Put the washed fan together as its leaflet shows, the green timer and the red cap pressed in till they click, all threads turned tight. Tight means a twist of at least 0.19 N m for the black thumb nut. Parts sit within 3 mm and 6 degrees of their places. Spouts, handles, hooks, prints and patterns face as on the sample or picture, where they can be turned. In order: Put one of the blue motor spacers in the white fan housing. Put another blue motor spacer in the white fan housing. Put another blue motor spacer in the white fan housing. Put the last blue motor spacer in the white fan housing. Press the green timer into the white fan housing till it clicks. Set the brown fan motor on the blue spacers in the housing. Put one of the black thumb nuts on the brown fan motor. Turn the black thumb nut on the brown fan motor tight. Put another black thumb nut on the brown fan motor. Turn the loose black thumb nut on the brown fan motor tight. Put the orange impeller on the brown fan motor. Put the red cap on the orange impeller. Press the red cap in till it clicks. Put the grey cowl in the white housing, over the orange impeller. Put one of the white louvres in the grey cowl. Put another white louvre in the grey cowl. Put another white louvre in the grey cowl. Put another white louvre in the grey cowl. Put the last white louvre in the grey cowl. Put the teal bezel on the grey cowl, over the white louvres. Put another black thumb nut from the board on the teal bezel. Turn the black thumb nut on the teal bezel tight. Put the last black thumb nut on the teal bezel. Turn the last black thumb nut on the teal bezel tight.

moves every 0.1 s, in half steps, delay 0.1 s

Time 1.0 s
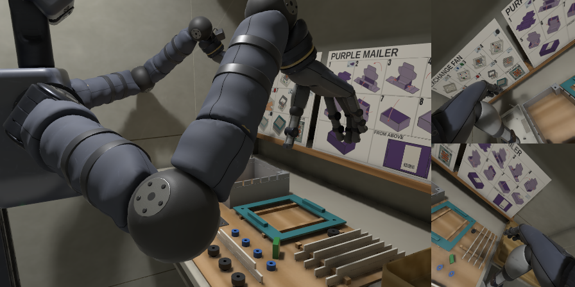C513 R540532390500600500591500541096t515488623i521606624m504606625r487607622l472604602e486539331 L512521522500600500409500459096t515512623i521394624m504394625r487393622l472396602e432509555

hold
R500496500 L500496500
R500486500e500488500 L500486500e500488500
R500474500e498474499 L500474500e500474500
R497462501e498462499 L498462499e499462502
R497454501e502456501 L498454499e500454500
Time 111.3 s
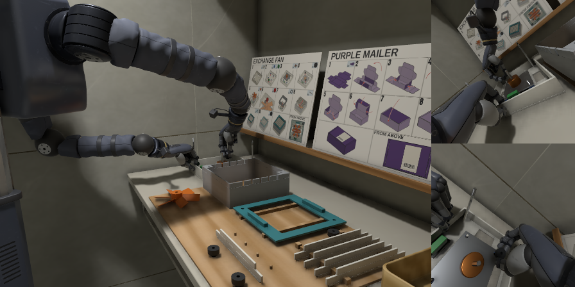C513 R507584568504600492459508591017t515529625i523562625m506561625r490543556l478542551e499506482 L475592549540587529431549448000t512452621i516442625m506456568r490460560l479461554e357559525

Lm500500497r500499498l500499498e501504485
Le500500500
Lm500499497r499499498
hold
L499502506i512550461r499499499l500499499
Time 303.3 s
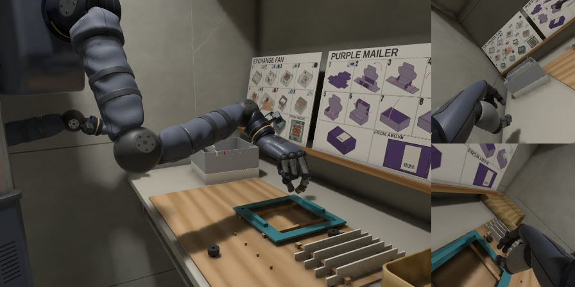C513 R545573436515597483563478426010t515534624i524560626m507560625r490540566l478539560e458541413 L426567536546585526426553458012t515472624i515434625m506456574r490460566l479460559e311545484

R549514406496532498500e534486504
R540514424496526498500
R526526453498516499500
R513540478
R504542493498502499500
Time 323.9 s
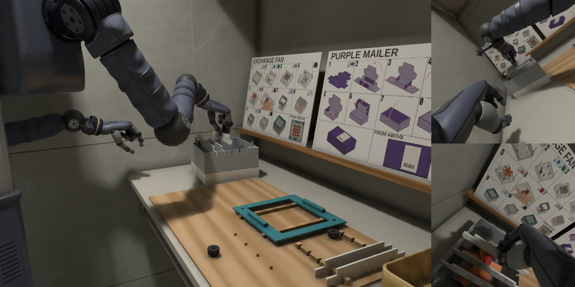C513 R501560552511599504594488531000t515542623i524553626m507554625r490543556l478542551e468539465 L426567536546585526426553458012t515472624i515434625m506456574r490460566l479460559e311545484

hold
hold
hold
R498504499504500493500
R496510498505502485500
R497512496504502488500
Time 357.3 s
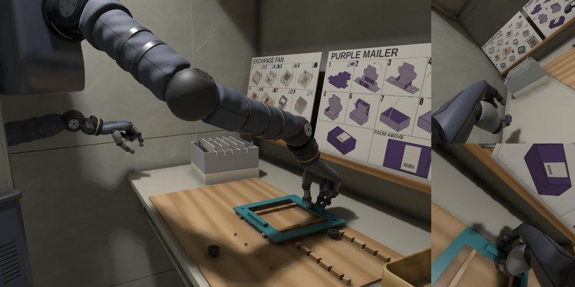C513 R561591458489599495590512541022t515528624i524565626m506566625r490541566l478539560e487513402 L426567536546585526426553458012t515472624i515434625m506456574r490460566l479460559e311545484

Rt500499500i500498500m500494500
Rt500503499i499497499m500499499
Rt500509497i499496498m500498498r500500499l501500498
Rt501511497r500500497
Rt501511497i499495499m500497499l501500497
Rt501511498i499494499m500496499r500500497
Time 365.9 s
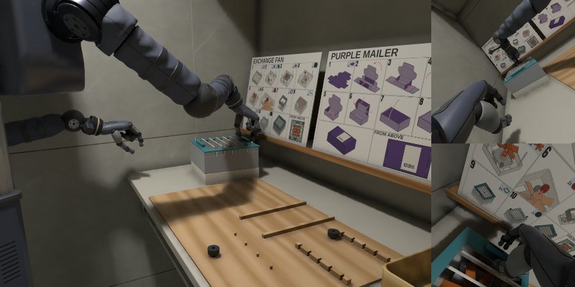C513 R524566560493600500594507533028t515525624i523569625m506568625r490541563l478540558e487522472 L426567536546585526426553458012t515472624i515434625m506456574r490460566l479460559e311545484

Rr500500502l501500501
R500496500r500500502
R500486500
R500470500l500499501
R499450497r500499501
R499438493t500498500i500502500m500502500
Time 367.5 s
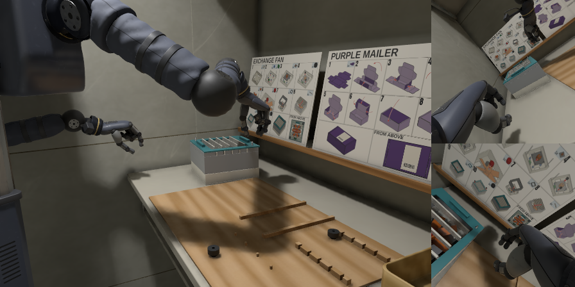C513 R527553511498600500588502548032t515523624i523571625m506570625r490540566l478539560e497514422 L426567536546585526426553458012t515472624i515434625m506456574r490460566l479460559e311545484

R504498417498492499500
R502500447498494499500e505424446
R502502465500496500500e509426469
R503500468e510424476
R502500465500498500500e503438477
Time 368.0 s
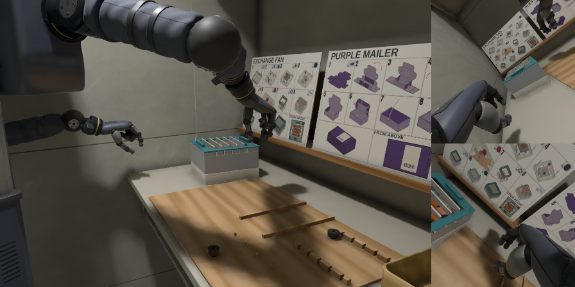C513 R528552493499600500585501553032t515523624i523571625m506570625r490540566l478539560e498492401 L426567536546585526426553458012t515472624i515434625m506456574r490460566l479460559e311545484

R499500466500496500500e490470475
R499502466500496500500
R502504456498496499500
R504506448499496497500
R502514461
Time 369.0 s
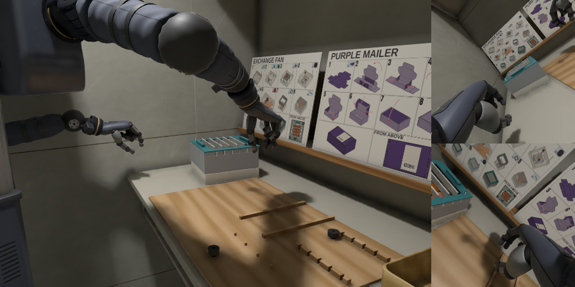C513 R528556479500600500582500557032t515523624i523571625m506570625r490540566l478539560e487492388 L426567536546585526426553458012t515472624i515434625m506456574r490460566l479460559e311545484

hold
B496500503
B485500513
B470499526
R493496496 L494496495 B458499535
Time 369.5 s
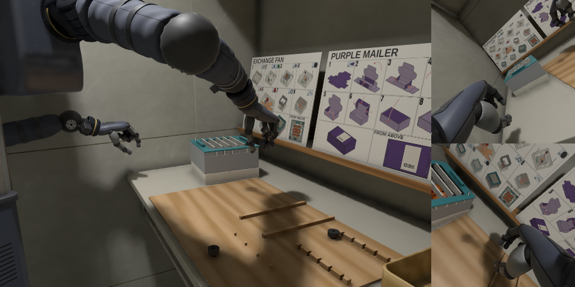C513 R526557481499600500580501560032t515523624i523571625m506570625r490540566l478539560e487492388 L422567535545585527427552456012t515472624i515434625m506456574r490460566l479460559e309545481

R492494493501500498500 B455499535
B461499531
B475500521
B491500506
R506506509 B500500494
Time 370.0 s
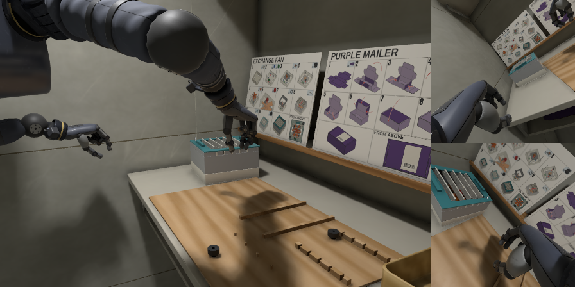C513 R512556479500600501573499568032t515523624i523571625m506570625r490540566l478539560e485492384 L402566521542584533433553449012t515472624i515434625m506456574r490460566l479460559e297545455

R504504505 B502500484
B501500473
L498498492 B500500462
R498498492 B499500453
B499500444
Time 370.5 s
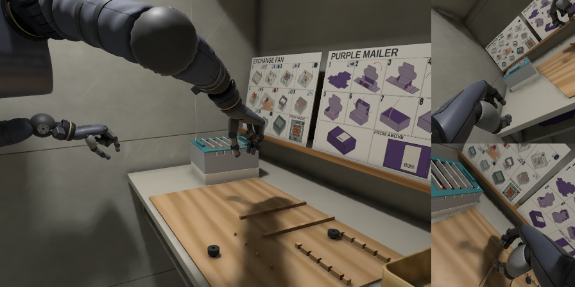C513 R516556465500600500580500560032t515523624i523571625m506570625r490540566l478539560e480492375 L411567518545585528428553455012t515472624i515434625m506456574r490460566l479460559e299545460

B500500437
B500500431
B500500427
R499500497500502500500 L501498498 B500500424
B500500423
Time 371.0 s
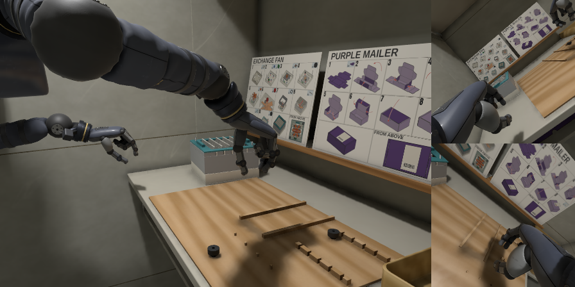C513 R517556424500600500593500538032t515523624i523571625m506570625r490540566l478539560e460493347 L430567503551585516419553475012t515472624i515434625m506456574r490460566l479460559e306545475

L500500500 B500500422
B500500423
B500500427
B500500432
B500500437
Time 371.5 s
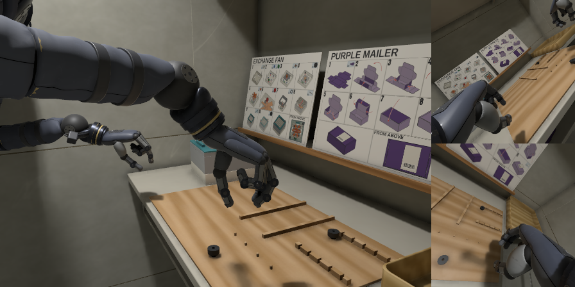C513 R507557380500600500600500509032t515523624i523571625m506570625r490540566l478539560e429493323 L446567480553585500415553499012t515472624i515434625m506456574r490460566l479460559e319545490

B500500444
B500500452
R500498502 B500500461
L498500502 B499500471
B499500482
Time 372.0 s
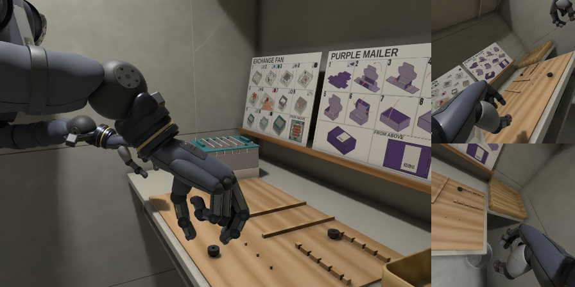C513 R493556354500600500599500490032t515523624i523571625m506570625r490540566l478539560e404493312 L452567464552585490417553515012t515472624i515434625m506456574r490460566l479460559e330545498

R503500503500498500500 L499500502
R503500503 L501500502 B503500506
B506500520
B510500534
R503500505 L503502503 B514500547
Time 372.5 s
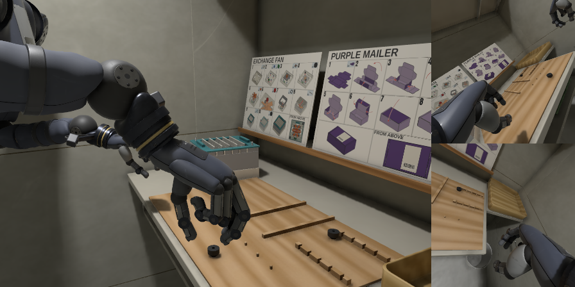C513 R496556357500600500600500492032t515523624i523571625m506570625r490540566l478539560e405492312 L452567466552585491416553514012t515472624i515434625m506456574r490460566l479460559e332545498

B518501557
R503500504 L501500504 B521501566
B522501570
B523501573
B523502573
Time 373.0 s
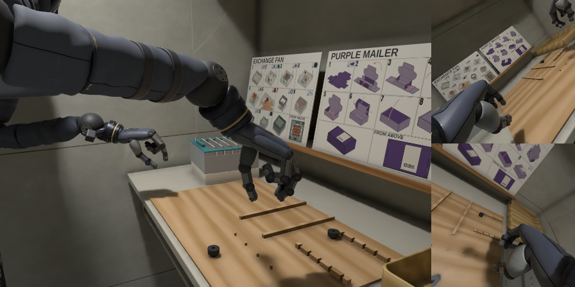C513 R522557395500600500599500516032t515523624i523571625m506570625r490540566l478539560e441492328 L454567491553585503415553494012t515472624i515434625m506456574r490460566l479460559e329545494

B522501570
B519501563
B517501554
B513501543
B509501528
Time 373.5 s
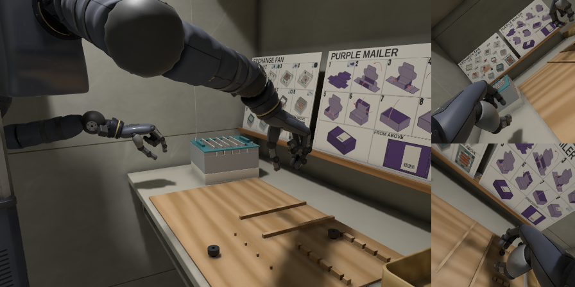C513 R538556438500600500592500539032t515523624i523571625m506570625r490540566l478539560e477492355 L449567515550585516419553474012t515472624i515434625m506456574r490460566l479460559e326545488

B505500514
R498498493 L499498496
hold
R499500498
hold
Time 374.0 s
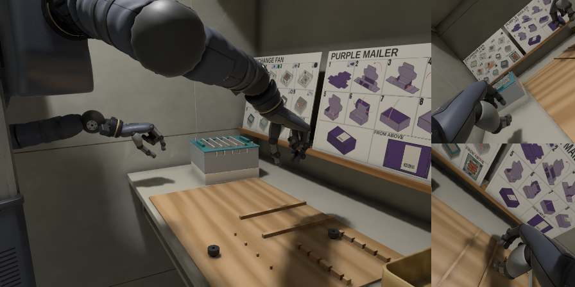C513 R539556445500600500591500542032t515523624i523571625m506570625r490540566l478539560e483492362 L448567518550585518420553471012t515472624i515434625m506456574r490460566l479460559e326545487

L501502502
hold
hold
hold
hold
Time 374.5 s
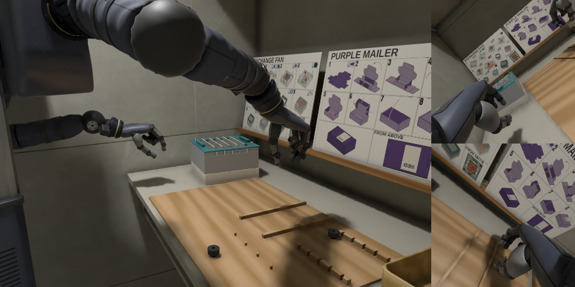C513 R539556445500600500591500542032t515523624i523571625m506570625r490540566l478539560e483492362 L448567518550585518420553471012t515472624i515434625m506456574r490460566l479460559e326545487

L504500499
L516502501498500499500e514508515
L531504501496498499500e526514531
L545504503e537518543
L557502505498496499500e549520552
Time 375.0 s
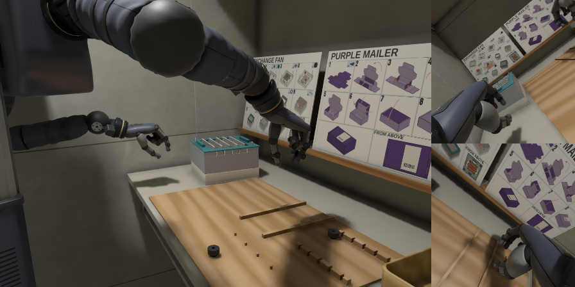C513 R539556445500600500591500542032t515523624i523571625m506570625r490540566l478539560e483492362 L453568518550585517421553470012t515472624i515434625m506456574r490460566l479460559e329547490

L564500509499494498500e558520563
L569494514500492494500e564516571
L571488521502490492500e569510577
L571482528507490490500e573502578
L567476533510488488500e569494575
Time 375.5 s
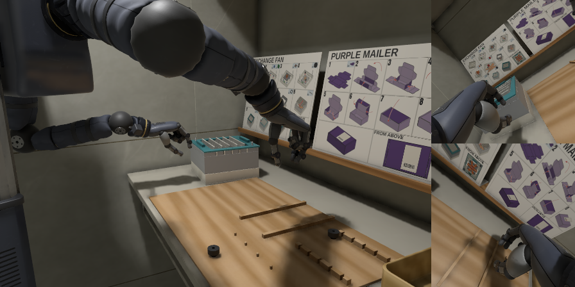C513 R539556445500600500591500542032t515523624i523571625m506570625r490540566l478539560e483493362 L472566523553582522426557465012t515472624i515434625m506456574r490460566l479460559e346551508

L561472535510488486500e565488570
L552468534509490484500e555486560
L541470529509492484500e545486551
L530476524508494488500e535486538
L518482516507496492500e522490525
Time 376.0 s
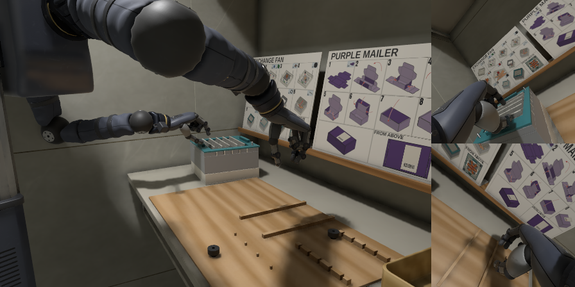C513 R539556444500600500591500542032t515523624i523571625m506570625r490540566l478539560e483493362 L486558531560572534438569464012t515472624i515434625m506456574r490460566l479460559e363548525

L507492517
hold
hold
hold
L501504517e496504486
Le491512460
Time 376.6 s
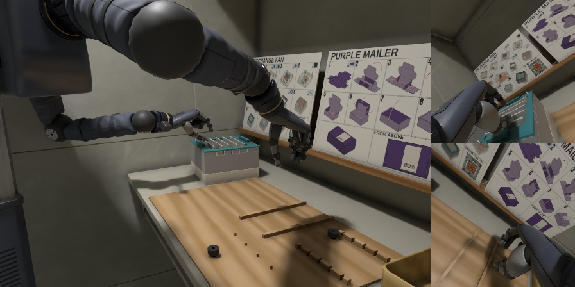C513 R539556443500600501591500542032t515523624i523571625m506570625r490540566l478539560e483493362 L488556531562569537440572465012t515472624i515434625m506456574r490460566l479460559e365547528

L500504508498500499500e490518436
Le492516431
Le495512432
hold
Le499502483
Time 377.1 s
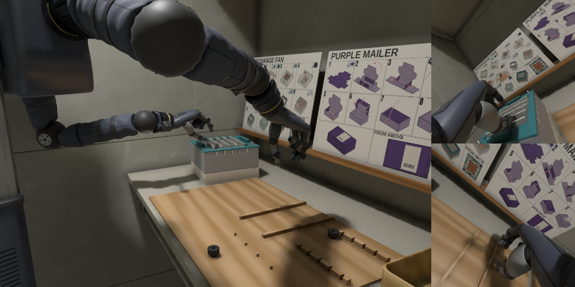C513 R539556444500600500591500542032t515523624i523571625m506570625r490540566l478539560e483493362 L489556533562569537440572465012t515472624i515434625m506456574r490460566l479460559e364551513

hold
hold
hold
L499500496
R500510500e500508500 L500510500e500508500
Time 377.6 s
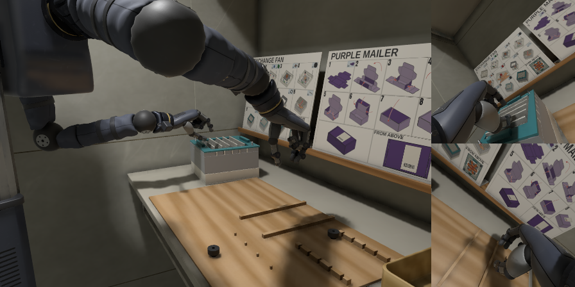C513 R539556445500600500591500542032t515523624i523571625m506570625r490540566l478539560e483493362 L488556534562569537440572465012t515472624i515434625m506456574r490460566l479460559e364551511

R499524502e500524500 L499524502e500524500
R499536502e500538500 L499536502e500538500
R500538500e500542500 L500538500e499542502
R500530500e500532500 L501530498e499532502
R500514500e500516500 Le500516500
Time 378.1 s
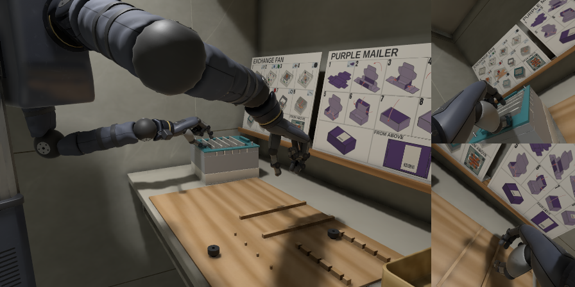C513 R539564445500600500591500542032t515523624i523571625m506570625r490540566l478539560e483500362 L488563534562569537440572465010t515470624i515434625m506456574r490460566l479460559e364558511

Lt500507501
L501508502t501509502
Lt501510502
Lt501511503
R500498500 Lt500512503
R500486500 Lt500513503
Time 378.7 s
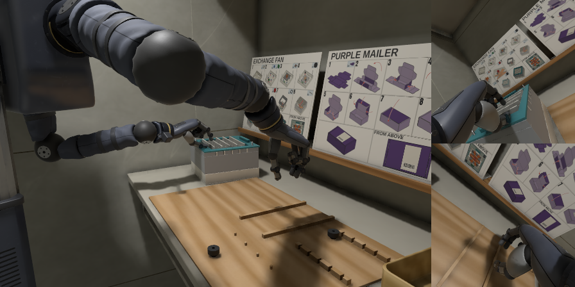C513 R539565445500600500591500542032t515523624i523571625m506570625r490540566l478539560e483502362 L488564533562569537441572465006t515466623i515434625m506456574r490460566l479460559e364560511

R502474501 Lt501514503
R504474499500494500500 Lt501515503
R507480496500486500500 Lt501516502
R517498486499470502500 Lt501517502
R523516478499452502500e486498490 Lt500517502
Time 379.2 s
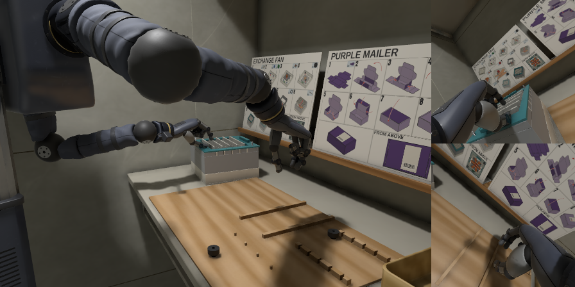C513 R540560444500600500588500547032t515523624i523571625m506570625r490540566l478539560e482501361 L488564534563569537441573465007t515467624i515434625m506456574r490460566l479460559e364560511

R529524473500444500500e493494494 Lt500518503
R531524472501442498500 Lt500519503
R531524472501442498500 Lt500519503
R531524474500444500500e522506517 Lt500520502
R531524474500442500500e518536524
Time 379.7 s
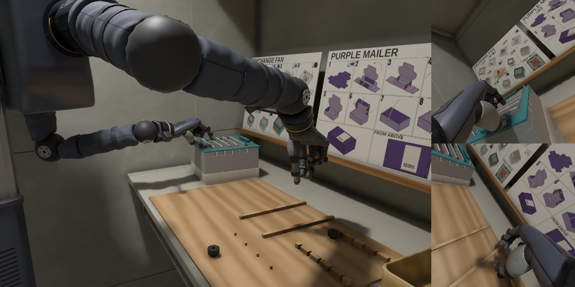C513 R547565437500600500555500584032t515523624i523571625m506570625r490540566l478539560e483497360 L489563534563569537441573465009t515469624i515434625m506456574r490460566l479460559e364560511

R531526474500436500500e527540535 Lt500521502
R531528472500434500500
R531524474501438498500 Lt500522502
R531522474501444498500
R530522476501446498500 Lt501523502
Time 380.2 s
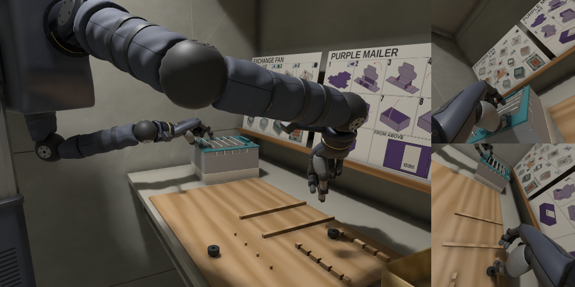C513 R555573429500600500500500600032t515523624i523571625m506570625r490540566l478539560e492505370 L489563534563569537441573465009t515470624i515434625m506456574r490460566l479460559e364560511

R530524478500448500500
R524534482498456499500
R515548492498474499500 Lt500524502
R507554498500488500500
R502546499 Lt500524502
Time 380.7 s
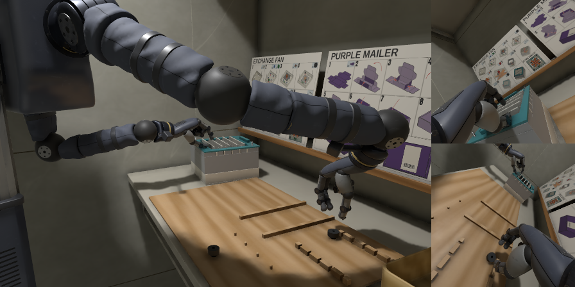C513 R562582423500600500460500592032t515523624i523571625m506570625r490540566l478539560e501514389 L489563534563569537441573465010t515470624i515434625m506456574r490460566l479460559e364560511

R502530501 Lt500525502
hold
R502502501
hold
Lt500525501
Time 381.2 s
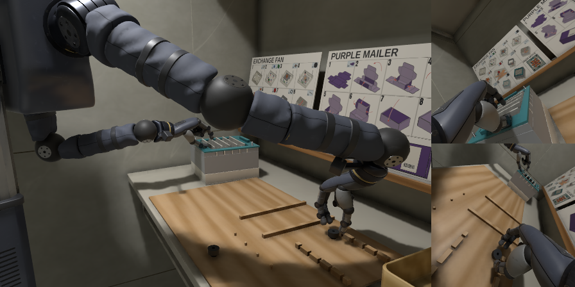C513 R562589423500600500458499591032t515523624i523571625m506570625r490540566l478539560e503517395 L489563534563568537441573465011t515471624i515434625m506456574r490460566l479460559e364560511

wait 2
R499510502498500499500t500505500i500496500m500496500 Lt501526501
R501518502
R501522502t500505500
R501520502t500504500i500496500m500496500
R501514502t500504500i500496500m500496500
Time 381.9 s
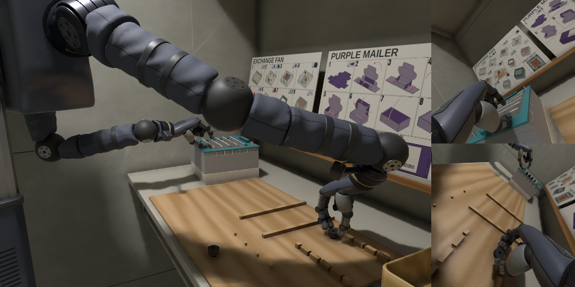C513 R562592423500600500458500591024t515527624i523567625m506567625r490540566l478539560e503518397 L489563534563568537441573465012t515472624i515434625m506456574r490460566l479460559e364560511

Rt500504500 Lt500524501
Rt500499500i500496500m500501500
Rt500504499i500499500m500499500 Lt500524502
Rt501509497i500497499m500497499r500501498l501501498
Rt501510497m500496499r500500497
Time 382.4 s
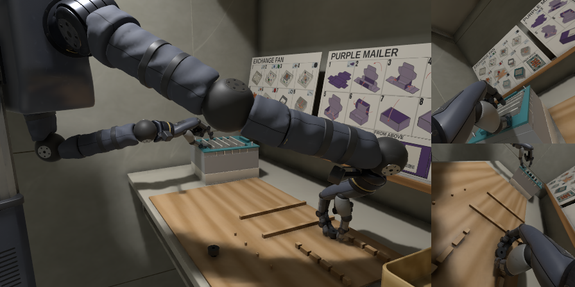C513 R562593423500600500458500591020t515529625i524563625m506565625r490540566l478539560e503518398 L489563534563568537441573465012t515472624i515434625m506456574r490460566l479460559e364560511

Rt501507498i499498499m500497499l501500497
Rt501507498i499497499r500500497l501500497 Lt500523501
Rm500496498r500500497
Rl500500498
R501502502r500500497l500500498
